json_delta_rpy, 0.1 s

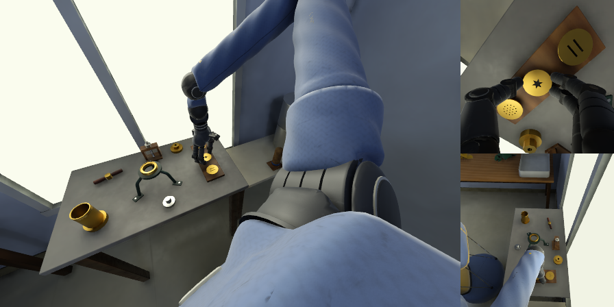R 571 -388 34, -1 0 -100, -33 94 1, 51, tips 0 -38 176, 15 34 178, -15 35 178. Base. Camera 109 -67 606, 47 -52 -71, -74 -67 0

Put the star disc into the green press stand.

{"arm": {"position": {"x": 0.3, "y": 1.5, "z": 8.6}, "grip": 0.23}}
